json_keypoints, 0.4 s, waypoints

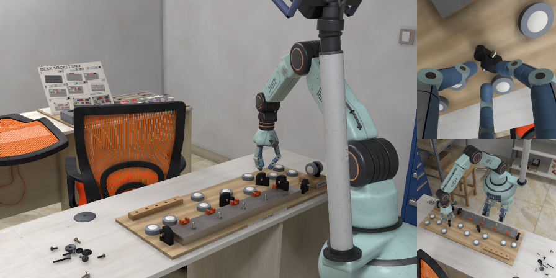R 498 -201 94, 0 0 -100, 83 56 0, 28, tips 0 -22 147, 19 11 146, -19 11 146. Base. Camera -651 1129 748, 71 -64 -30, -67 -75 2
{"arm": {"points": [498.0, -201.2, 213.6, 478.0, -214.5, 93.6, 517.7, -187.7, 93.6], "thumb": [0.0, -21.9, 146.5], "index": [19.3, 11.1, 146.4], "middle": [-18.7, 10.9, 146.3]}, "base": [0.0, 0.0, 0.000]}

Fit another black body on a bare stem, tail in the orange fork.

{"arm": {"points": [498.2, -199.8, 181.7, 478.2, -213.1, 61.7, 518.4, -186.6, 61.7], "thumb": [0.0, -21.9, 146.2], "index": [20.0, 11.0, 146.2], "middle": [-19.4, 11.0, 146.2]}, "base": [-0.1, 0.0, 0.000]}
